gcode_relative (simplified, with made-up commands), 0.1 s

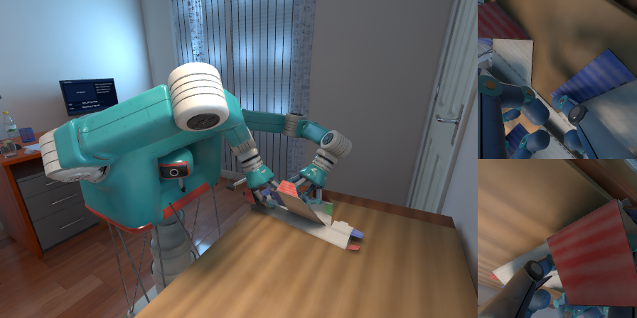R 375 77 837, 46 4 -89, 18 98 13, 6, tips 0 0 123, 19 0 91, 0 19 91, -19 0 91. L 425 155 823, -39 -45 -81, 23 80 -55, 8, tips 0 1 125, 19 0 91, 0 -20 91, -19 0 91. Base. Camera 615 -522 1220, -48 81 -34, 87 50 -3

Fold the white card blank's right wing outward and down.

T1 G91 G1 X0.0 Y0.0 Z0.0 A0.0 B0.0 C0.0 S5.9
T2 G91 G1 X1.5 Y-0.7 Z4.6 A2.1 B-1.7 C-1.0 S32.2
